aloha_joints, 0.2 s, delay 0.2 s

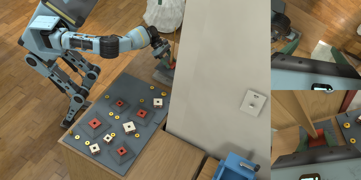R joints 132 10 -110 81 -126 75 100, 692 -64 862, 69 -22 -68, -30 -95 0, 53. L joints 151 21 -84 64 107 -116 48, 567 162 1131, 0 0 -100, 0 100 0, 110. Torso joints 312. Base. Camera 854 -1401 2143, -17 64 -75, 96 29 2
[2.635, 0.373, -1.458, 1.113, 1.876, -2.017, 0.835, 1.00, 2.309, 0.173, -1.926, 1.419, -2.207, 1.316, 1.737, 0.49, 0.312, 0.000, 0.000, 0.000]

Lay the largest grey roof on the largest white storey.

[2.634, 0.373, -1.459, 1.113, 1.875, -2.016, 0.834, 1.00, 2.282, 0.167, -1.937, 1.408, -2.232, 1.304, 1.752, 0.40, 0.312, 0.000, 0.000, 0.000]
